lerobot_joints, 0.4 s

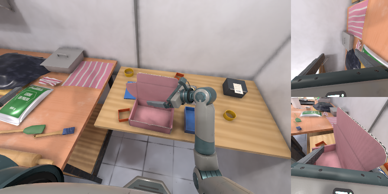R joints 17 -1 -12 118 43 -91 149, 575 32 171, 36 74 -56, 89 -45 -3, 128. L joints -50 46 63 134 43 -43 120, 425 660 348, 91 29 -29, -27 -11 -96, 128. Torso joints 846. Base. Head 10 51. Camera 127 16 705, 62 11 -78, 17 -98 0
{"right_j1.pos": 17.2, "right_j2.pos": -1.2, "right_j3.pos": -11.8, "right_j4.pos": 118.2, "right_j5.pos": 42.8, "right_j6.pos": -91.2, "right_j7.pos": 149.1, "right_grip.pos": 100, "left_j1.pos": -49.8, "left_j2.pos": 46.3, "left_j3.pos": 63.3, "left_j4.pos": 133.6, "left_j5.pos": 43.0, "left_j6.pos": -43.0, "left_j7.pos": 120.5, "left_grip.pos": 100, "t1.pos": 846.0, "forward.pos": 0.0, "left.pos": 0.0, "turn_left.pos": 0.0, "pan.pos": 10.0, "tilt.pos": 51.1}

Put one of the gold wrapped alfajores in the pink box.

{"right_j1.pos": 17.1, "right_j2.pos": -1.2, "right_j3.pos": -11.8, "right_j4.pos": 118.2, "right_j5.pos": 42.9, "right_j6.pos": -91.2, "right_j7.pos": 149.1, "right_grip.pos": 100, "left_j1.pos": -39.5, "left_j2.pos": 49.7, "left_j3.pos": 51.3, "left_j4.pos": 131.0, "left_j5.pos": 32.4, "left_j6.pos": -29.6, "left_j7.pos": 116.5, "left_grip.pos": 100, "t1.pos": 846.2, "forward.pos": 0.0, "left.pos": 0.0, "turn_left.pos": 0.0, "pan.pos": 10.0, "tilt.pos": 51.1}
